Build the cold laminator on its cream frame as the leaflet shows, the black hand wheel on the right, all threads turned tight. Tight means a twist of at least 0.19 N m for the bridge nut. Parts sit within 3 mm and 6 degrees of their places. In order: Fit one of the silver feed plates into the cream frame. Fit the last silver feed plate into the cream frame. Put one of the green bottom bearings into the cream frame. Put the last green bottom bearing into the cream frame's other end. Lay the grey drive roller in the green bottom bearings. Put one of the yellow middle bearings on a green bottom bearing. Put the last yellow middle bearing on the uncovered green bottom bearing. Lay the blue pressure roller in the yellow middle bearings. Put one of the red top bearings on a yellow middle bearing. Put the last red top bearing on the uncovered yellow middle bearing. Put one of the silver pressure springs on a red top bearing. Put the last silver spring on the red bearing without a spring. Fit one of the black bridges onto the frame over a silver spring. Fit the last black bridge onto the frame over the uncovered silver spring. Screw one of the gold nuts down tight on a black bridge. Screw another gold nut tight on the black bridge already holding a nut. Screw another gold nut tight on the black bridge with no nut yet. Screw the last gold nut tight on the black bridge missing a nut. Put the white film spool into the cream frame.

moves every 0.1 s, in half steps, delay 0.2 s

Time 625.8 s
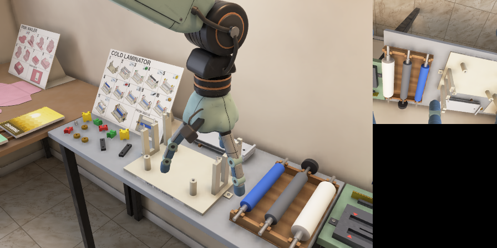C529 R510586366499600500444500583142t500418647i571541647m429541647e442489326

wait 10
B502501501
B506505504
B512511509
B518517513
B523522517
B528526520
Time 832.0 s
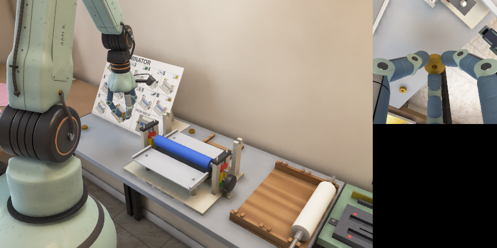C529 R454616475499600500446499416018t500484647i514509647m484509646e441491416

R543508481500506498500
R525510490t500508496i491493495m510495495
R512508495t500507497i492494496m509496496
Rm508496496
Ri492495496
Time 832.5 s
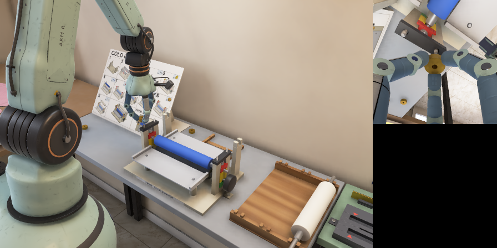C529 R465617470499600500443499418019t500484647i515509647m484509646e443491415

hold
hold
R500504500
R500508500
R500508500498500498500
R500508500
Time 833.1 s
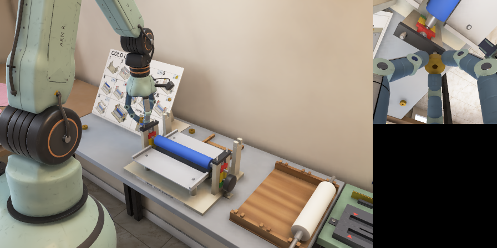C529 R465619470500600499443499418019t500484647i515509647m484509646e443491416

R500510500
R500510500
R500510500
R500510498
hold
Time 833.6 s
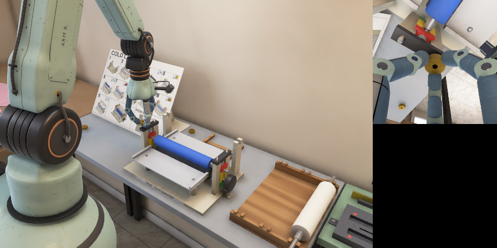C529 R465621470500600499443499418019t500484647i515509647m484509646e444492418

R500502500
R500500500
hold
hold
Rm508495497
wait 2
R500500500500550500500
R498500500500600500500
R500500500500616500500
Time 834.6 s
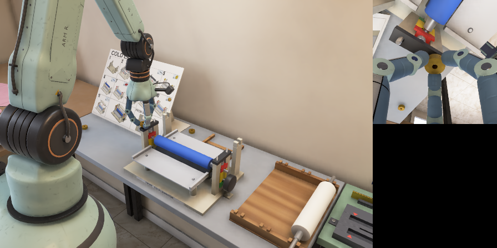C529 R465621470500600499439499421019t500484647i515509647m484509646e444492418

R500500500500618500500t500509496i489494495m509494495
R500502500500620498500i488493494m510493495
R500502500500618498500t500510496
R500500500500618500500i487493494
R500500500502618500500
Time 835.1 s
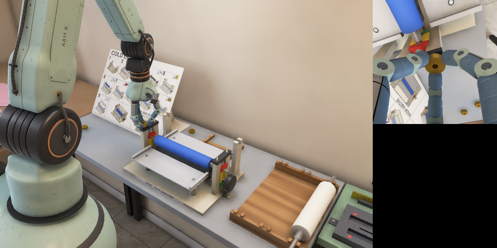C529 R465622469500600499402500519019t500484647i516509647m484510646e444492418

R500500500500620498500m510492495
R500500502500620500500
R500502502500620500500
R500502500500620500500
R500500500500620498500
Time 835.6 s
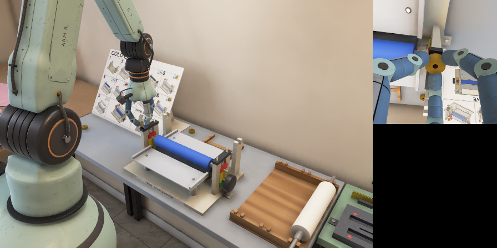C529 R465622469500600499484501599019t500484647i516509647m484509646e444492418

R502500500500618498500
R502502500502618500500
R500502500502618500500
R500500498500618500500
R500500498500620500500
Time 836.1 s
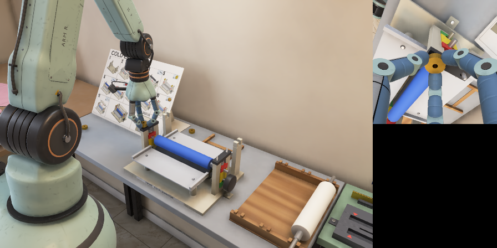C529 R465622470500600499575501566019t500484647i516509647m485509646e444492418

R500502498500620498500
R500502498500620498500
R500500498500616500500i487494493m509492494
R500502496500618500500
R500502496500620500500
